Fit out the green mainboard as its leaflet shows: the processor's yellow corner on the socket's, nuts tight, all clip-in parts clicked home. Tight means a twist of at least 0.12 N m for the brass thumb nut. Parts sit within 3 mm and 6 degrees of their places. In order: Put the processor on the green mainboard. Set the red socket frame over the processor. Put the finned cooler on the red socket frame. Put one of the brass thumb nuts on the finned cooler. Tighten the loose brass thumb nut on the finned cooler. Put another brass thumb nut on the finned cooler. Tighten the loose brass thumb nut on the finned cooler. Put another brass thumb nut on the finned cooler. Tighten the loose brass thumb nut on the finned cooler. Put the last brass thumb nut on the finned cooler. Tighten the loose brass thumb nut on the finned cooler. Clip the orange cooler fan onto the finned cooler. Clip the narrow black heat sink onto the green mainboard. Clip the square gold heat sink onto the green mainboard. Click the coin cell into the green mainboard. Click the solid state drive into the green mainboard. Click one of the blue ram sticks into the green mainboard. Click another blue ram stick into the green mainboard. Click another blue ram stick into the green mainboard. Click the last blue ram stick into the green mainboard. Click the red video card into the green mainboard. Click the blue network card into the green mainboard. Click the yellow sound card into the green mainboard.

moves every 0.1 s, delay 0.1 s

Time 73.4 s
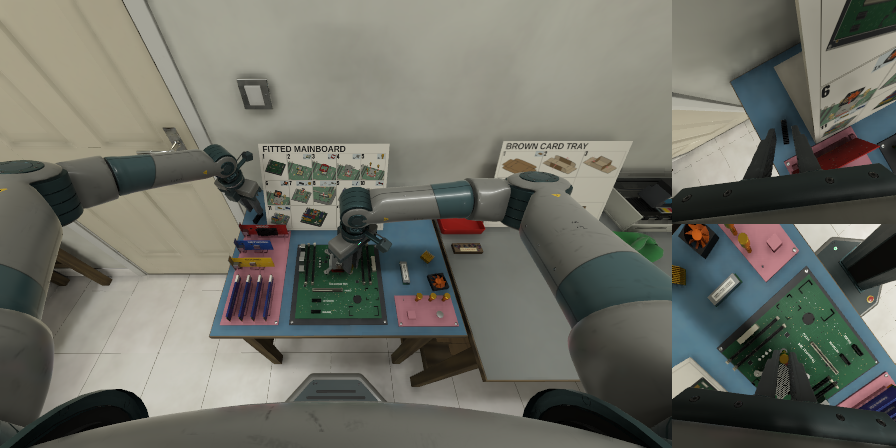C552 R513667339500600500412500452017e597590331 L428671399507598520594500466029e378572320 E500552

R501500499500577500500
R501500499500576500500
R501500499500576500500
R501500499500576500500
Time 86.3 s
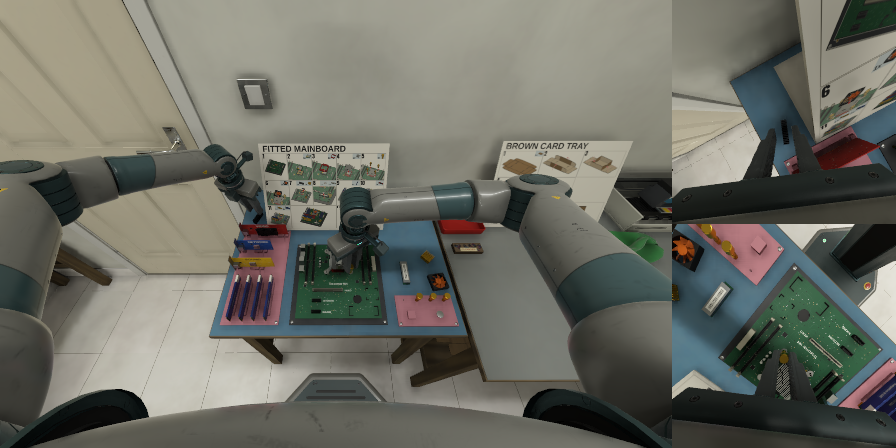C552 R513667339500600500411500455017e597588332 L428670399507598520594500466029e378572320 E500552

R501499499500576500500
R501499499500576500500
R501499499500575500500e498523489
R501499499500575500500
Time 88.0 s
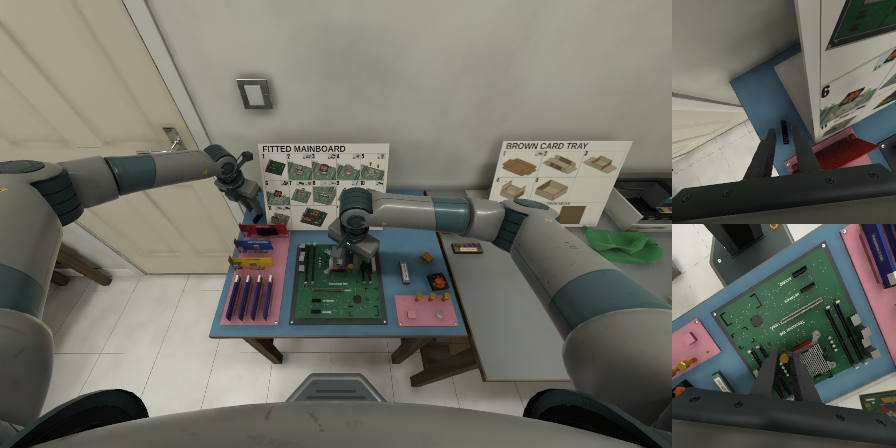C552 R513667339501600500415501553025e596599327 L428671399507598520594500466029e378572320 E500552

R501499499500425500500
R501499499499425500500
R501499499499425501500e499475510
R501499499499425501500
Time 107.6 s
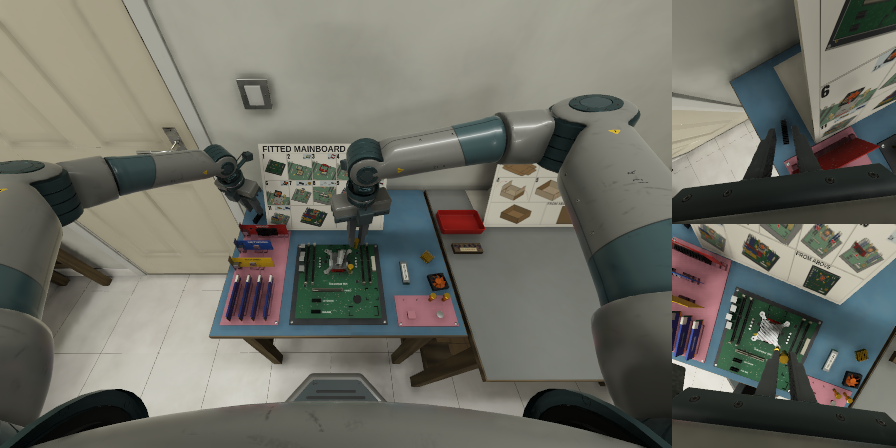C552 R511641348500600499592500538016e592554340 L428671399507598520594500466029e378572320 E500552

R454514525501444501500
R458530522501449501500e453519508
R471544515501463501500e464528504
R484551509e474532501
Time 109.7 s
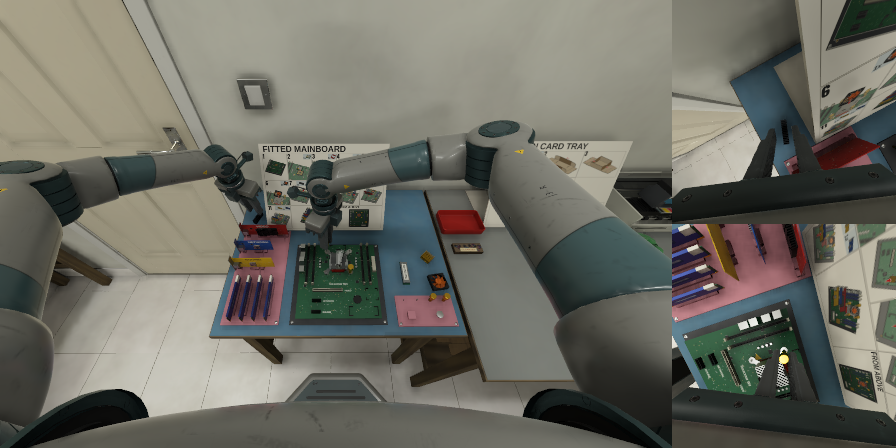C552 R494664358500600500543500590016e573568342 L428671399507598520594500466029e378572320 E500552

R501506499
R501506499
R501505499
hold
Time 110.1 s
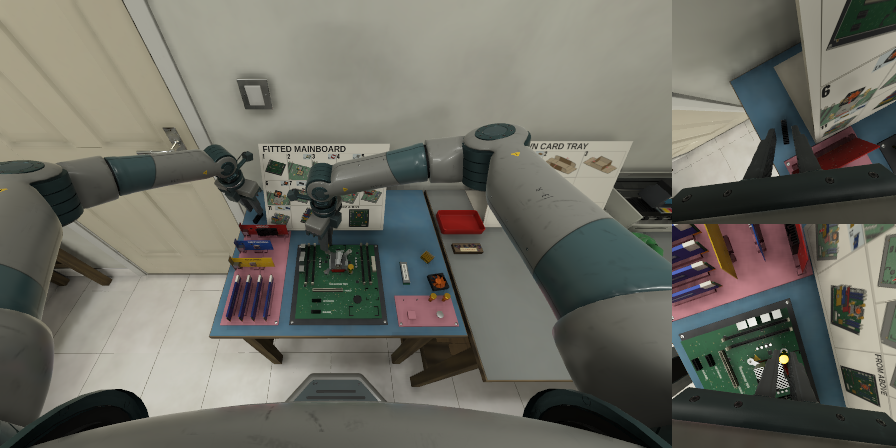C552 R494666358501600500543500590016e572569342 L428671399507598520594500466029e378572320 E500552

R501501499
hold
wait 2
R501500499500524500504
R501500499500548500500
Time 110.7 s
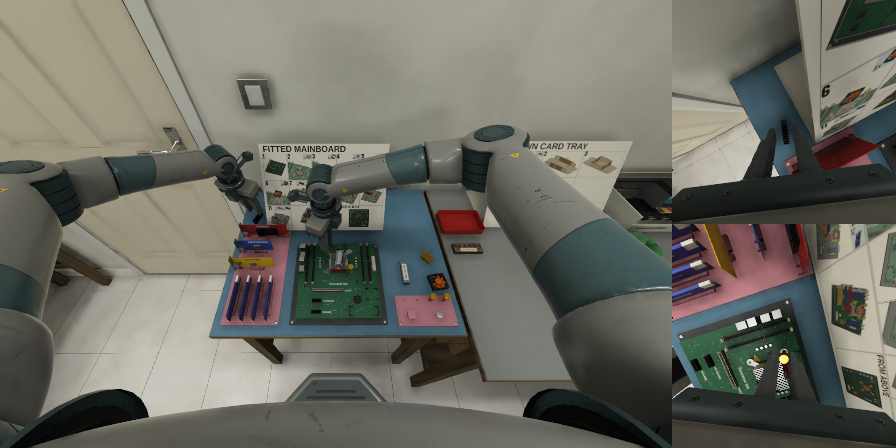C552 R494667358500600500544500590016e572570342 L428671399507598520594500466029e378572320 E500552

R501500499500568500500
R501500499500575500500
R501500499500577500500
R501500499500577500500
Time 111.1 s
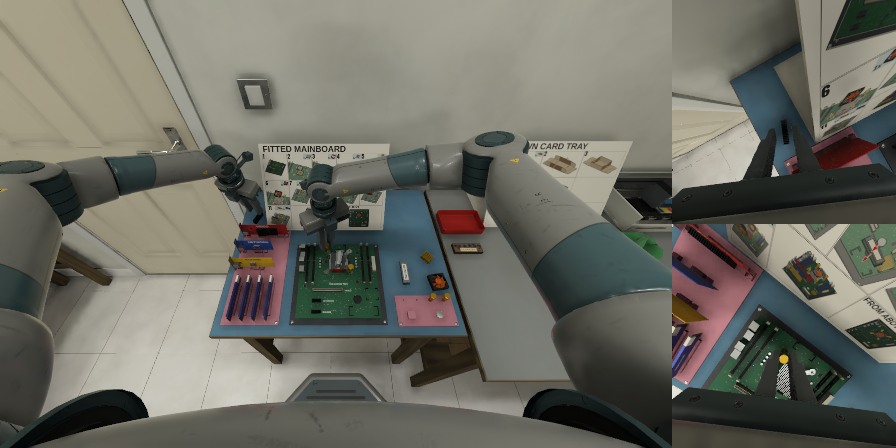C552 R494667358500600499592500539017e573573342 L428671399507598520594500466029e378572320 E500552

R501500499500577500500
R501500499500577500500
R501500499500577500500
R501500499500577500500
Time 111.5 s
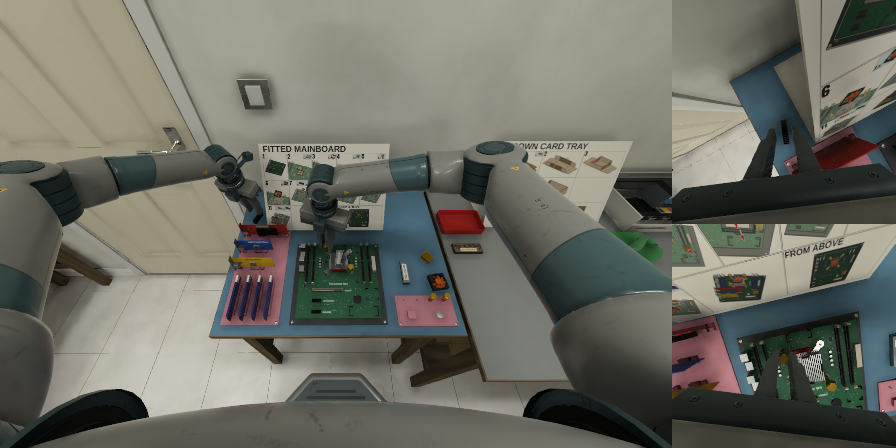C552 R494667358500600500589500454017e575577341 L428671399507598520594500466029e378572320 E500552

R501500499500577500500
R501500499500577500500
R501500499500577500500
R502500499500577500500
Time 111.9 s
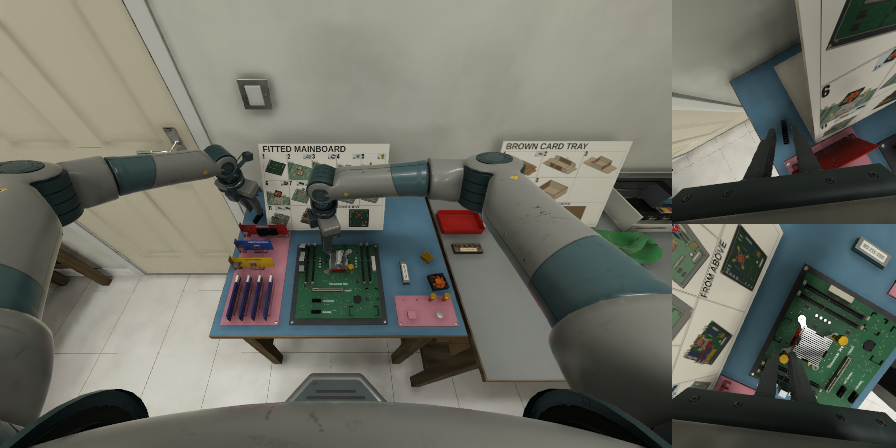C552 R494667358500600500523500403017e576581339 L428671399507598520594500466029e378572320 E500552

R502500499500577500500e500516495
R502500499500577500500
R502500499500577500500
R502500499500577500500
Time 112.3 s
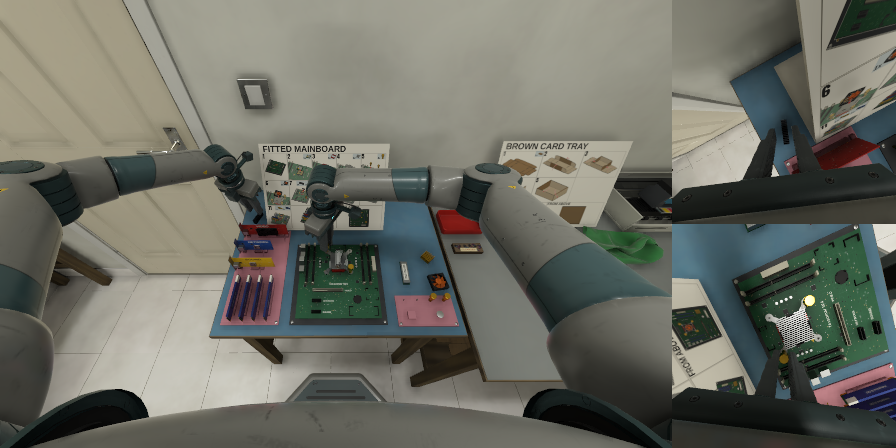C552 R494667358500600500440500420017e576587338 L428671399507598520594500466029e378572320 E500552

R501500499500577500500
R501500499500577500500
R501500499500577500500
R501500499500577500500
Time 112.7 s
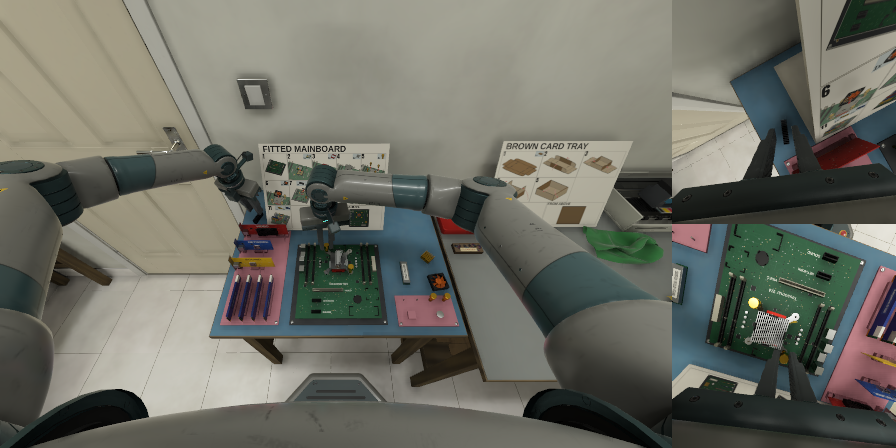C552 R494667358500600500400500505017e576594334 L428671399507598520594500466029e378572320 E500552

R501499499500577500500
R501499499500577500500
R501499499500577500500
R501499499500573500500
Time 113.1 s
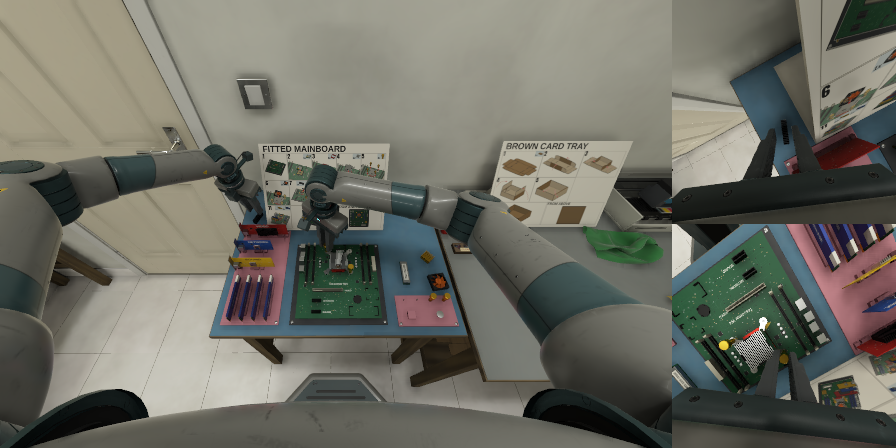C552 R494667358500600500431500572017e575600332 L428671399507598520594500466029e378572320 E500552

R501499499500553500500
R501499499500530500500
hold
hold
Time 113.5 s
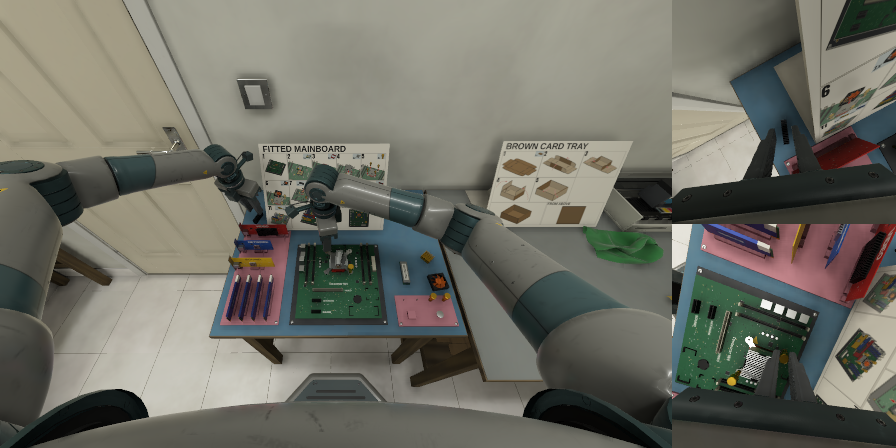C552 R494667358501600500481500598017e574606329 L428671399507598520594500466029e378572320 E500552

hold
hold
R501499499500476500510
R501499499500452500508
R501499499500433500500
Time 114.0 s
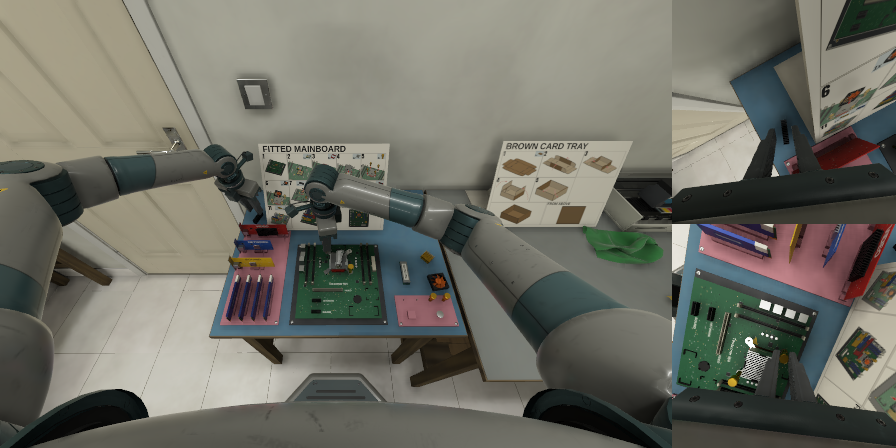C552 R494667358501600500478500597017e573606329 L428671399507598520594500466029e378572320 E500552

R501499499500427500500
R501499499500425500500
R501499499500424500500
R501499499500424501500
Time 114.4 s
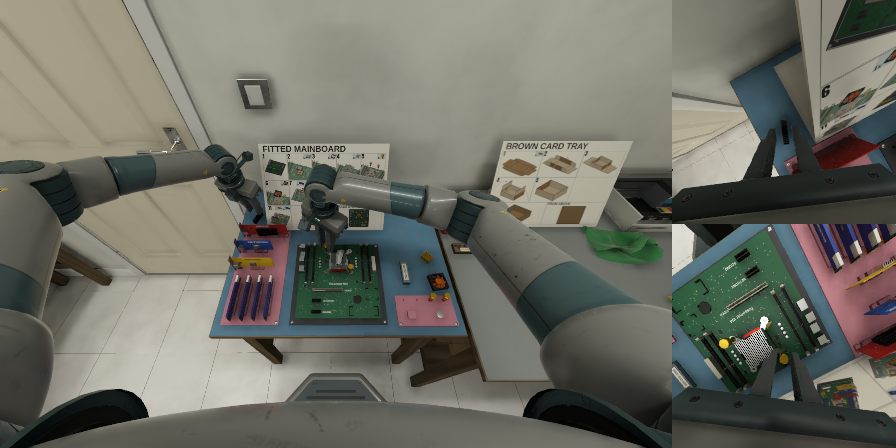C552 R494667358501600501410501544025e575597333 L428671399507598520594500466029e378572320 E500552

R501499499499424501500
R501499499499424500500
R501499499500424500500
R501499499500424500500
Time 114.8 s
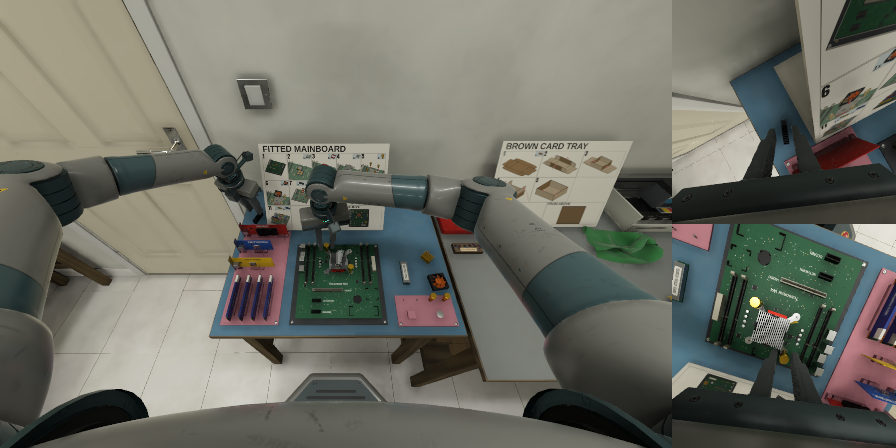C552 R494667358500600500408501461025e576590336 L428671399507598520594500466029e378572320 E500552

R501499498500424501500
R501498499500424501500
R501499499500424500500
R501499499500424500500
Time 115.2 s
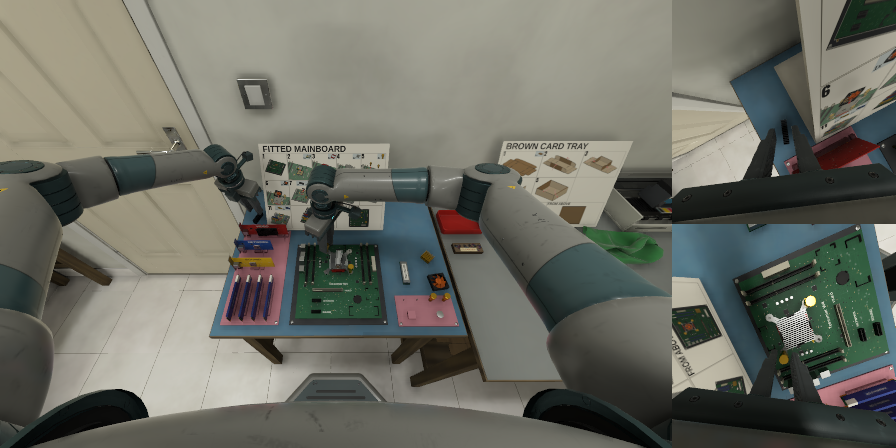C552 R494667358500600500460500408025e576586338 L428671399507598520594500466029e378572320 E500552

R501499499500424500500
R501499499500424500500
R501499499500424500500
R501498499500425500500
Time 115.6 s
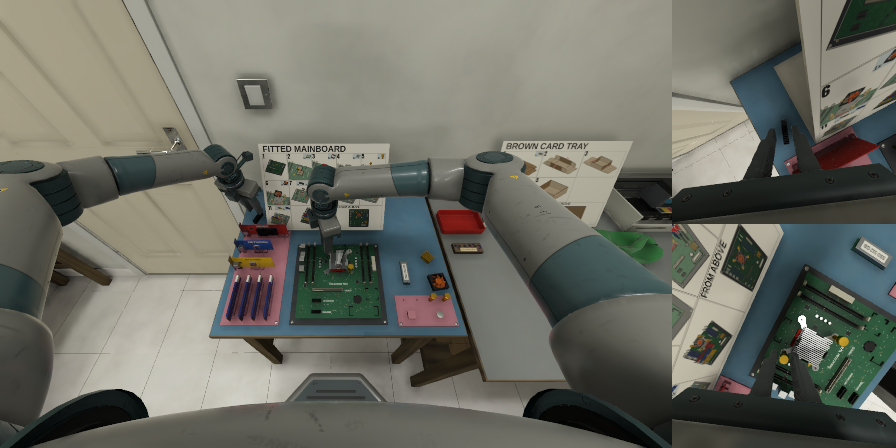C552 R494667358500600500543501410025e576581339 L428671399507598520594500466029e378572320 E500552

R501499499500425500500
R501499499500424500500
R501499499500424500500
R501499499500424500500
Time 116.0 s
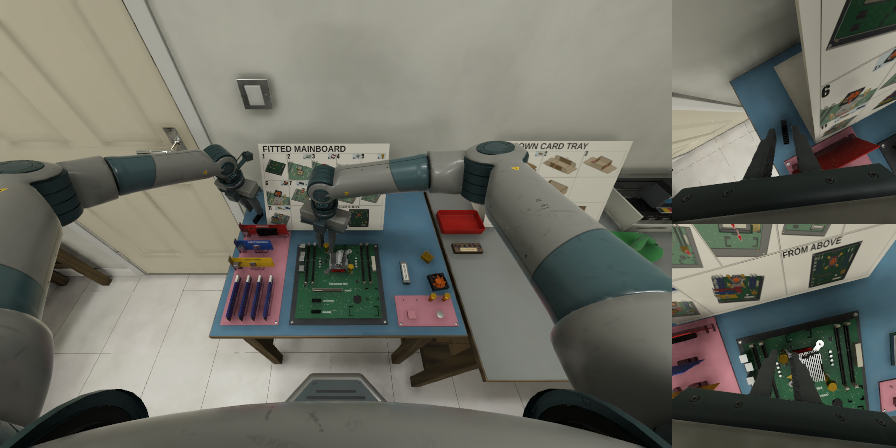C552 R494667358499600500596501473025e575576341 L428671399507598520594500466029e378572320 E500552

R501499499500424500500
R501498499500424500500
R501499498500428499500
R501498499500448500500
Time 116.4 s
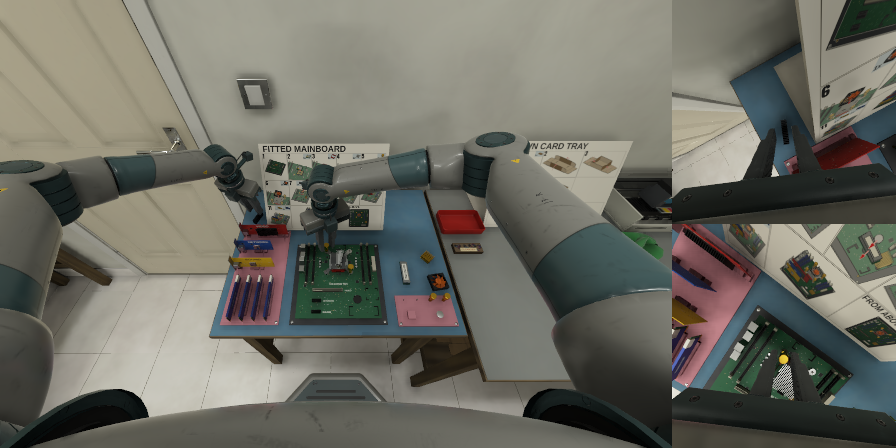C552 R494667358500600500583500556025e574572342 L428671399507598520594500466029e378572320 E500552

R501499499500471500500
hold
hold
hold
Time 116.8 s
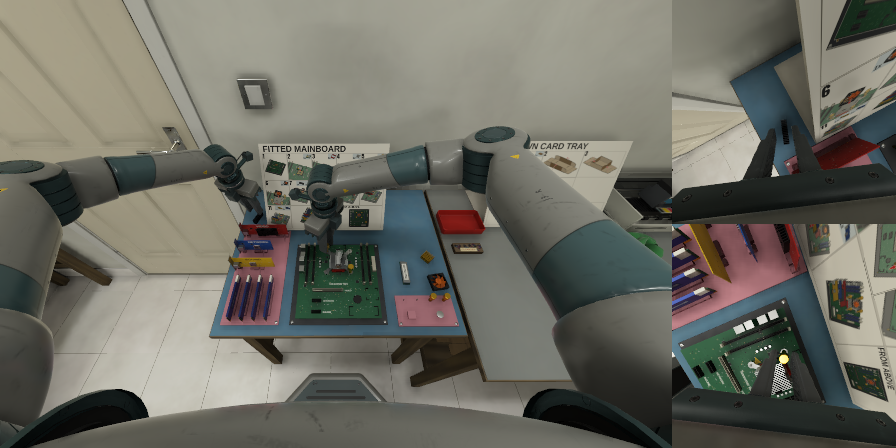C552 R494667358500600499550500587025e573571342 L428671399507598520594500466029e378572320 E500552

hold
R501499499500524500487
R501499499500548500500
R501499499500567500500
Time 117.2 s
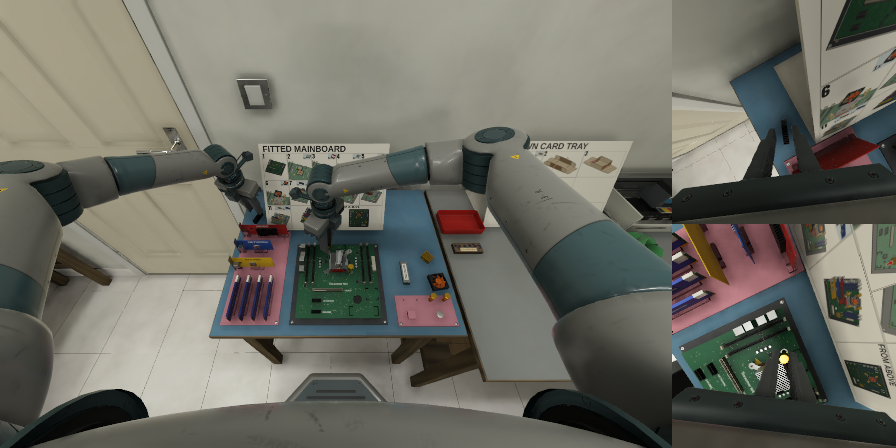C552 R494667358500600499566500575017e573571342 L428671399507598520594500466029e378572320 E500552

R501499499500573500500e502509498
R501499499500575500493
R501499499500576500504
R501499499500576500500
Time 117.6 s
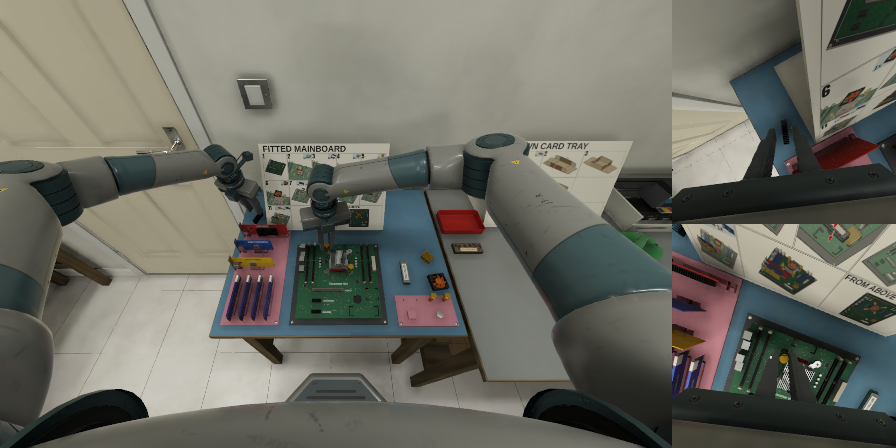C552 R494667358500600500600500501017e574574341 L428671399507598520594500466029e378572320 E500552

R501499499500576500500
R501499499500576500500
R501499499500576500500
R502499499500576500500
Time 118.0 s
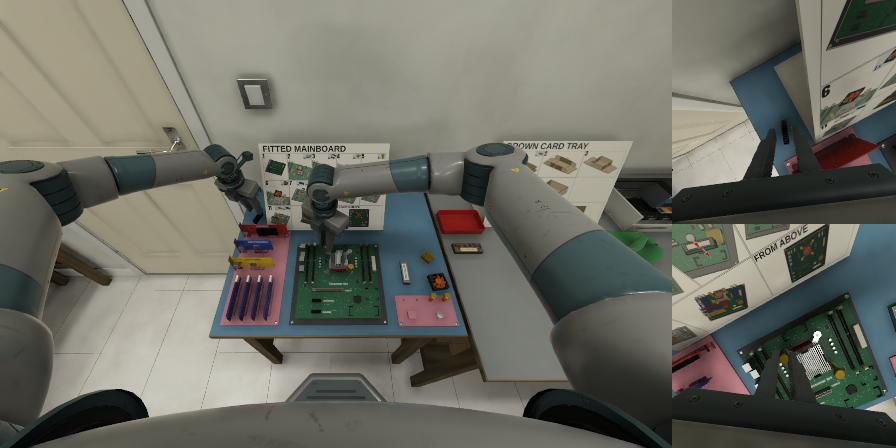C552 R494667358500600500574500433017e575577340 L428670399507598520594500466029e378572320 E500552

R502499499500576500500
R502499499500576500500
R502499499500576500500
R502499499500576500500
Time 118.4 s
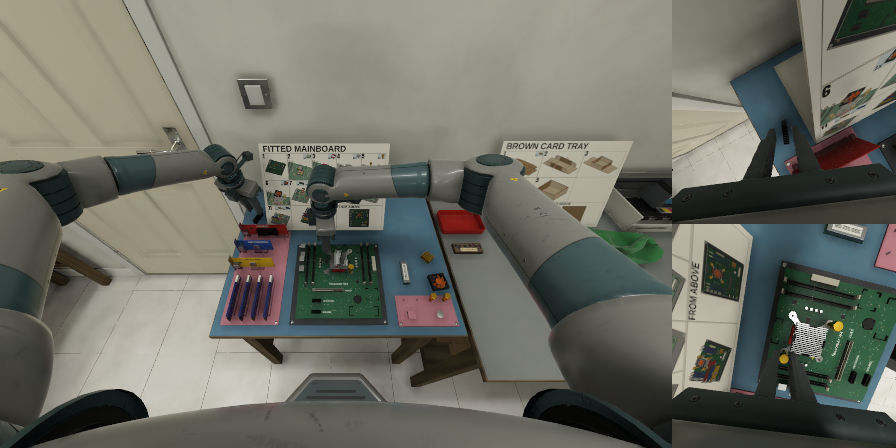C552 R494667358500600500487500401017e576584338 L428671399507598520594500466029e378572320 E500552

R502499499500576500500
R502499499500576500500
R502499499500576500500e499516494
R502499499500576500500
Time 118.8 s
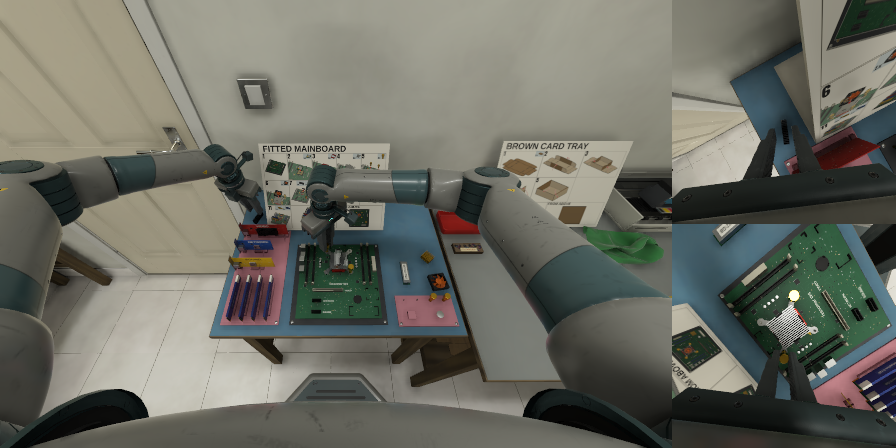C552 R494667358500600500423500437017e576588337 L428670399507598520594500466029e378572320 E500552

R502499499500576500500
R502499498500576500500
R501499498500576500500
R501499498500576500500
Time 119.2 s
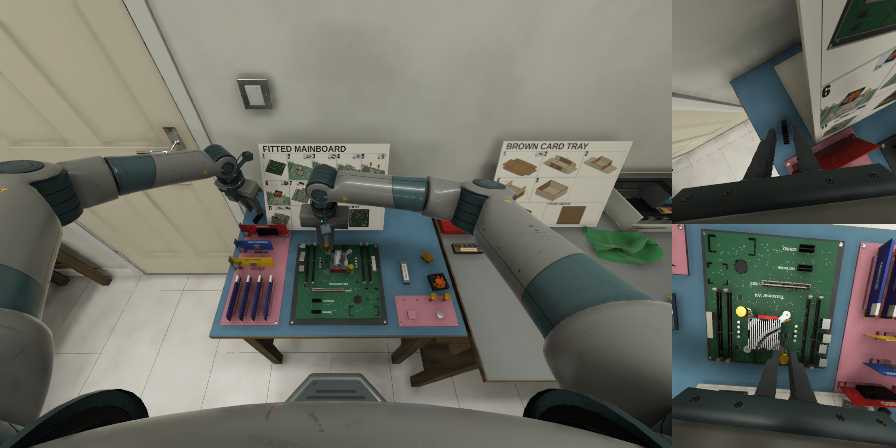C552 R494667358500600500402500517017e576594335 L428671399507598520594500466029e378572320 E500552

R501499498500576500500
R501499498500576500500
R501499498500573500500
R501499499500553500500
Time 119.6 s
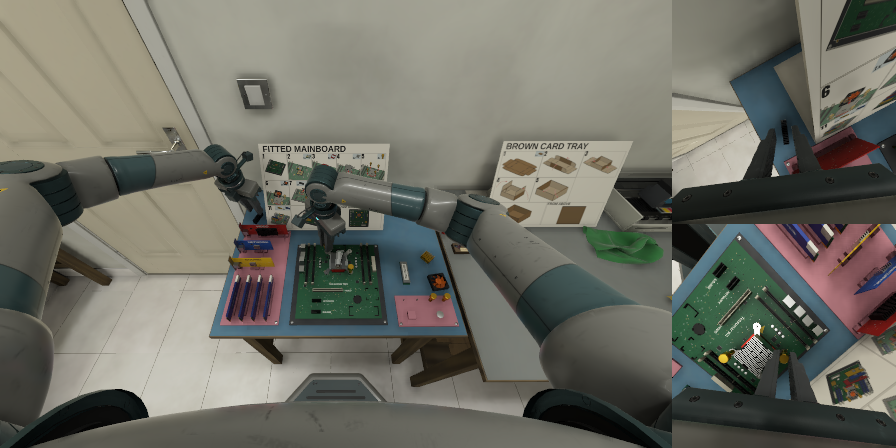C552 R494667358501600500449500586017e575601331 L428671399507598520594500466029e378572320 E500552

hold
hold
hold
hold
